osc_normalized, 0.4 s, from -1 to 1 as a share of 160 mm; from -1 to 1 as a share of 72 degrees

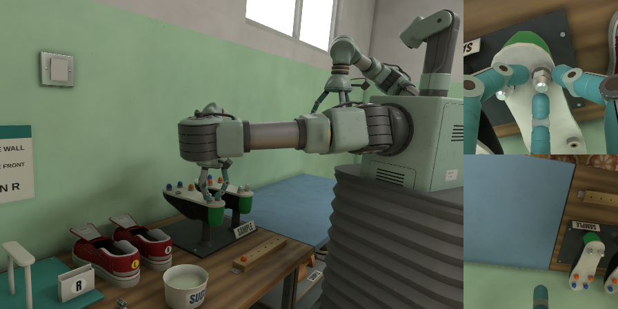R 379 -59 444, 0 0 -100, 0 100 0, 142, tips 0 -82 147, 71 41 147, -71 41 147. L 432 399 189, 0 0 -100, -56 83 0, 25, tips 0 20 146, 18 -10 146, -17 -10 146. Base. Camera -408 834 483, 84 -51 -17, -50 -86 6

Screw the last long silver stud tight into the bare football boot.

[0.000, 0.000, 0.000, 0.000, 0.000, 0.000, -1.00, 0.000, 0.000, 0.000, 0.000, 0.000, 0.000, 0.000, 0.000, 0.000, -0.001, -0.002, -0.025, 0.000, 0.001, 0.220, 0.65, 0.000, 0.000, 0.000, 0.000, 0.000, 0.000, 0.000, 0.000, 0.000, 0.000, 0.000, 0.000]
